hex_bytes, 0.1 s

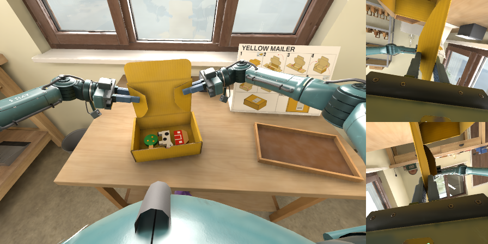R 10 310 459, -95 25 -17, 17 -1 -98, 7. L -162 311 423, 96 25 15, -15 0 99, 26. Base. Head -8 46. Camera 1257, 0 72 69, 100 0 0

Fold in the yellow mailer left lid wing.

800800800800800800FFF82B7E275C8127F08038B9800800800800800
